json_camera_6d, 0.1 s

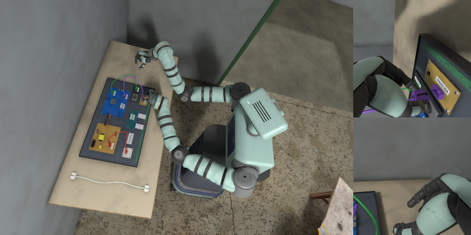R -209 -290 1118, -46 58 67, -60 -76 25, 18, tips 13 18 105, 13 61 105, 5 36 62. L -197 -120 1223, -77 20 61, -12 88 -45, 7, tips 14 -26 104, 14 -53 105, 6 -37 52. Base. Camera 1960, 21 -42 -88
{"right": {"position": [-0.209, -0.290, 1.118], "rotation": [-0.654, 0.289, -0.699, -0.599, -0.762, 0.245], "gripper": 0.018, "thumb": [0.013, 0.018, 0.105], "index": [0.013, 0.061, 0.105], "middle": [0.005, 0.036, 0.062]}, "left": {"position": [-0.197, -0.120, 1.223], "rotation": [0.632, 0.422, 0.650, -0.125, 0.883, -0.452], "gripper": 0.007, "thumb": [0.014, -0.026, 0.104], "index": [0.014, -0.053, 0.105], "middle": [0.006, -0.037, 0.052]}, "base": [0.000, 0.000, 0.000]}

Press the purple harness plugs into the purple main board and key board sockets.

{"right": {"position": [-0.206, -0.299, 1.109], "rotation": [-0.651, 0.284, -0.704, -0.589, -0.774, 0.233], "gripper": 0.018, "thumb": [0.013, 0.018, 0.105], "index": [0.013, 0.061, 0.105], "middle": [0.005, 0.036, 0.062]}, "left": {"position": [-0.198, -0.119, 1.233], "rotation": [0.629, 0.423, 0.652, -0.127, 0.884, -0.450], "gripper": 0.000, "thumb": [0.015, -0.042, 0.098], "index": [0.016, -0.037, 0.099], "middle": [0.005, -0.037, 0.053]}, "base": [0.000, 0.000, 0.000]}
